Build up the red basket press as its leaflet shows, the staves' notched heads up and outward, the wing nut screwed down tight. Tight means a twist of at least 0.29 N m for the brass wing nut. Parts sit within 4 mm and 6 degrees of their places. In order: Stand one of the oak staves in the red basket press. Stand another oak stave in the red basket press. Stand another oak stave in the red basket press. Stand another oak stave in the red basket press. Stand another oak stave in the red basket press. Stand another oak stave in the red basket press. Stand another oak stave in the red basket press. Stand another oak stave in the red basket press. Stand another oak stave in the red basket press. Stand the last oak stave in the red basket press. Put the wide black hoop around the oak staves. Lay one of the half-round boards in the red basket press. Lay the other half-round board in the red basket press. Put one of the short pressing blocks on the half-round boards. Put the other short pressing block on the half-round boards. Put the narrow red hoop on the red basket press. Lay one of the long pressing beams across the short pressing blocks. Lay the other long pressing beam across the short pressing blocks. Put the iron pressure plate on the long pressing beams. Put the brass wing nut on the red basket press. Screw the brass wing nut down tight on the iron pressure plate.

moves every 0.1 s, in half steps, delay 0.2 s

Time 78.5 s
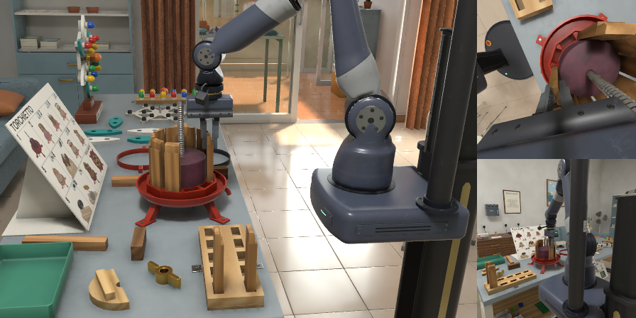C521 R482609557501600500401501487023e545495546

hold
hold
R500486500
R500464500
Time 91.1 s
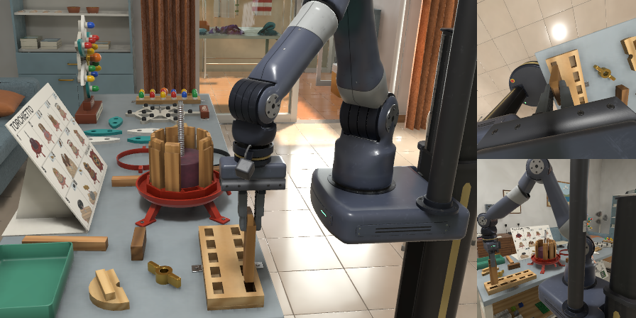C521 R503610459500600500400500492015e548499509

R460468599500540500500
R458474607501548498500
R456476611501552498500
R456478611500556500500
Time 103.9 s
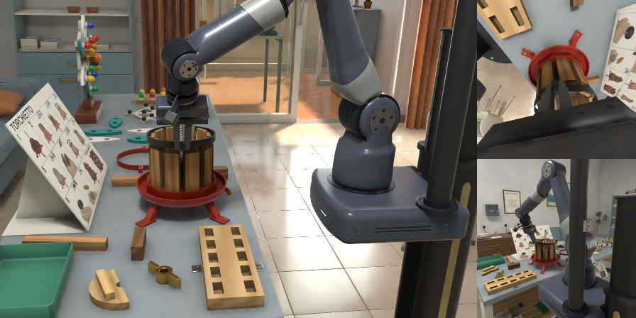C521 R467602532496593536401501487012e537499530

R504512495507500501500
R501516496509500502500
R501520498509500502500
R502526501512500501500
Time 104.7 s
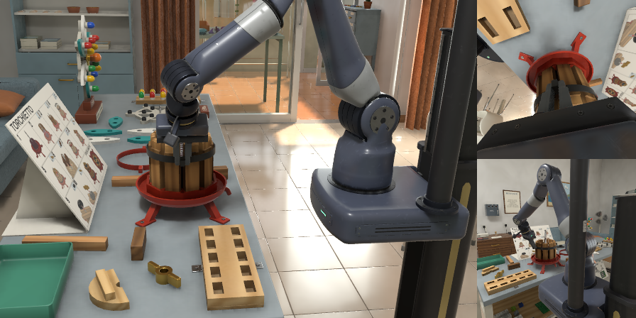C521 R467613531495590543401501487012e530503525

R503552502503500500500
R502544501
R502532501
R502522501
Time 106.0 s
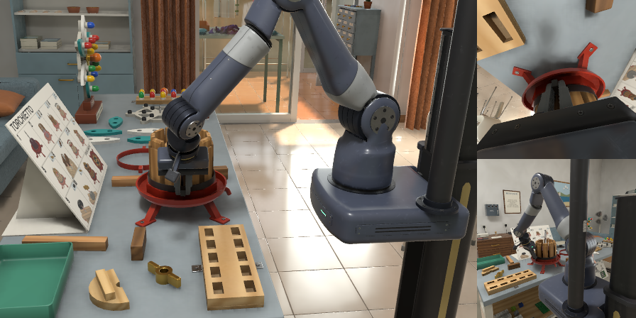C521 R467629531495590543401500487021e521510522

hold
hold
R502486497
R504466485
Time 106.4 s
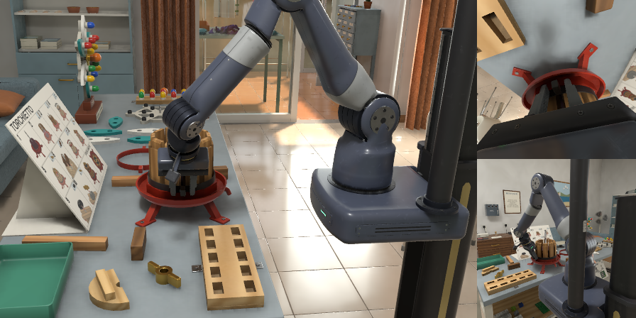C521 R467629531495590543401500487034e521510522

R499454469496498499500
R490456449491496498500
R477468423482492496500
R464482400474488495500
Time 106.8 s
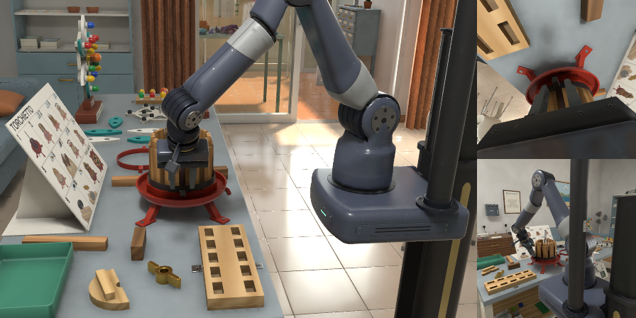C521 R466621524494591540401500486034e526507521

R455496386468486492500
R454504384463484491500
R452508383457482489500
R451510382456480488500
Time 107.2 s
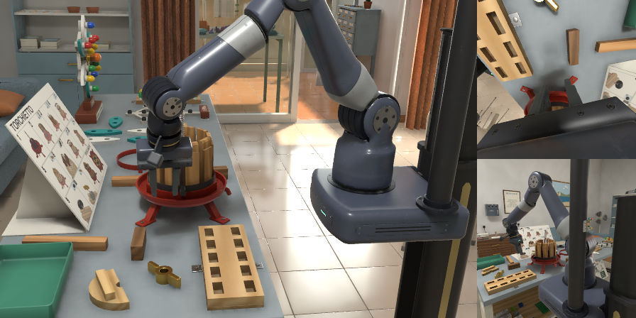C521 R457619500496598518403501476034e522511517

R450512379457480487500
R454514384463482486500
R456520391467484487500
R464528407473488489500
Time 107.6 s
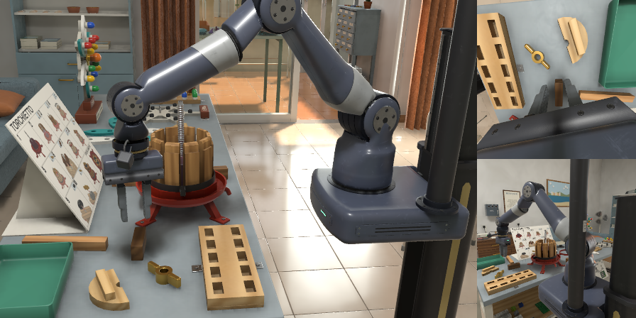C521 R446622474506599488408501462034e511524511

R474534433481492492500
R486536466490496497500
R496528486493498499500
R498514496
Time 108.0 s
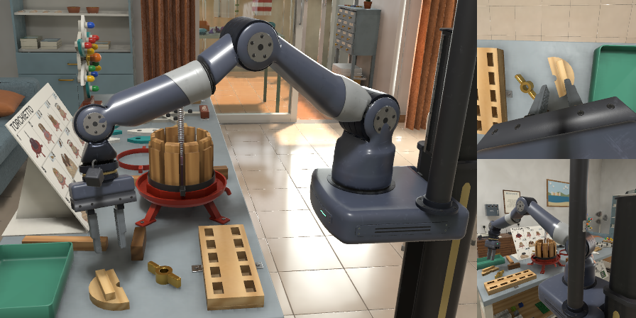C521 R439629459513596475411501455034e503539506

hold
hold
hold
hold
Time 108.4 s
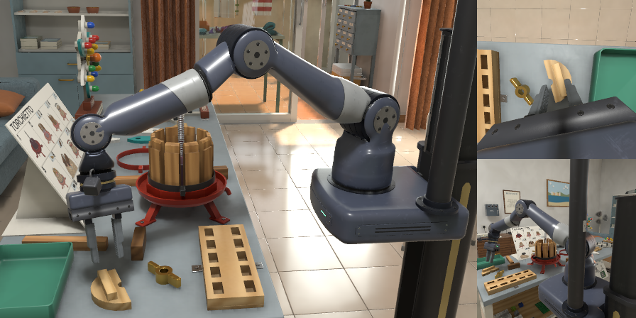C521 R439631458513596474411500455034e502540506

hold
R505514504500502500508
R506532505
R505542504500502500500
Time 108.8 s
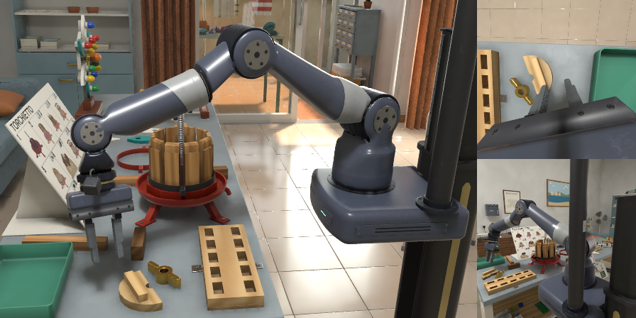C521 R439632458513596473410500456034e502540506

R502542504
R503536502
R502526501
R502518501
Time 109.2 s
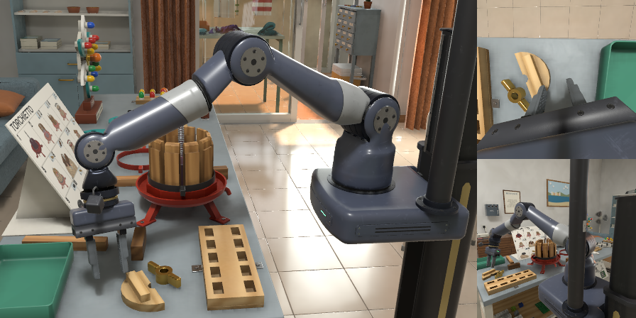C521 R440641458513596473410500456042e500544505

hold
hold
R502502501499500502529
R502486501
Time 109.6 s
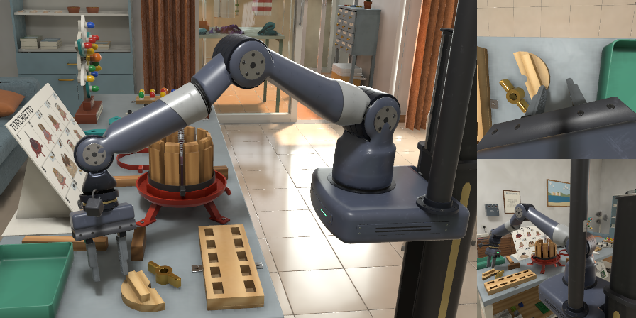C521 R440641458514595474410501456042e500545505

R502468501
R502456501500500503500
R503460502
R502466501
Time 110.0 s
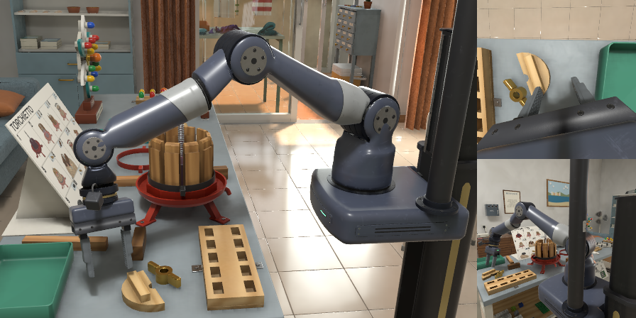C521 R440636458513596474410500456069e501542505

R500480503
hold
hold
hold
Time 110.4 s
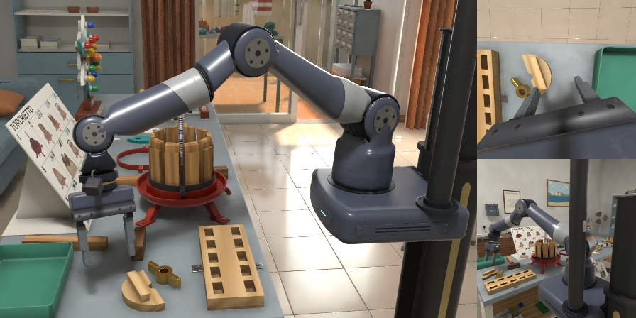C521 R439632458513596474410500456071e502539506

R521502499500500500470
R541508499500498500500
R552514498498494499500
R552522498498494499500
R537532499500496500500
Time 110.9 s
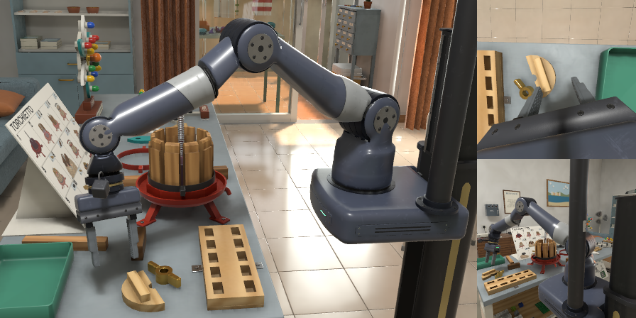C521 R445633458513596474411500455052e505535505

R517536501
R506534502
R503526502
R502514501
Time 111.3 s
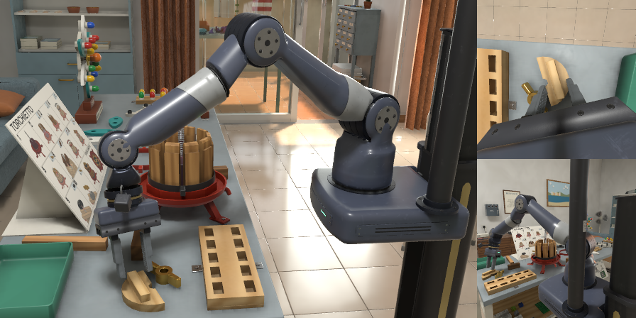C521 R452640457514596474412500453041e505536504

R502504501
hold
hold
R502498501500500500460
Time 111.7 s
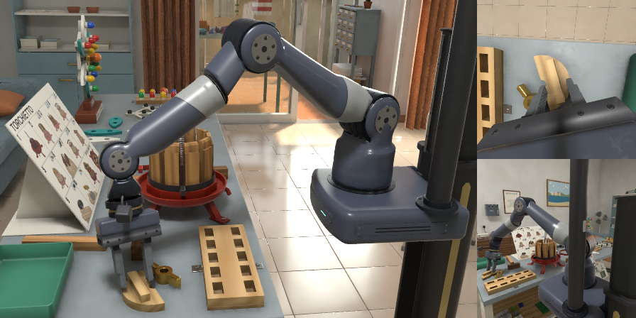C521 R452643457514595474412500453041e505537504

hold
hold
hold
hold
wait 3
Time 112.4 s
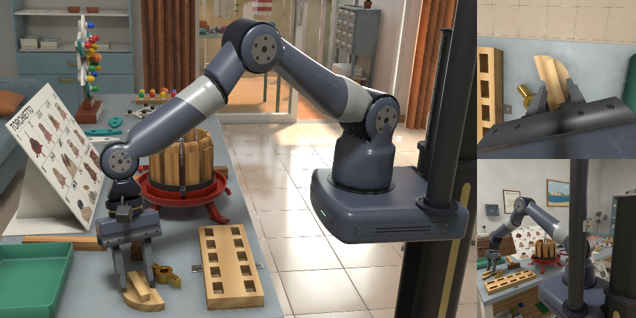C521 R452643457514596474412501453034e505537503

hold
hold
R500484503
R500462503
